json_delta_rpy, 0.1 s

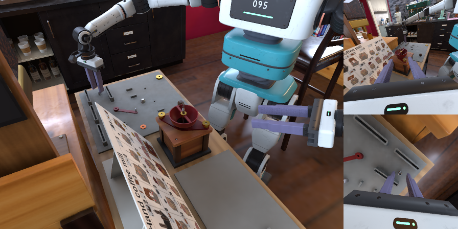R 455 -596 829, 0 0 -100, 9 -100 0, 40. L 436 163 1037, 13 -95 -29, -99 -13 -1, 54. Base. Camera 933 272 1455, -57 -48 -66, -62 78 -3

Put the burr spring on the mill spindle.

{"right": {"position": {"x": 0.2, "y": 1.0, "z": -4.9}, "rotation": {"roll": 0.5, "pitch": -0.1, "yaw": 0.5}}}
